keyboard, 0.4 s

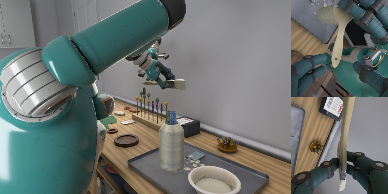R 107 130 883, 68 61 42, 20 -69 69, 1, tips 0 -7 145, 12 12 147, -12 11 147. L 15 94 963, -15 71 -69, -15 -71 -69, 44, tips 0 31 145, 12 -30 146, -12 -30 147. Base. Camera 447, -1 21 98, 100 3 0

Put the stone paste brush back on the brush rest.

R> x1 L> d2 f4 s2 k1 e3 x7 thumb 0 -6 0 index 0 4 0 middle 0 5 0
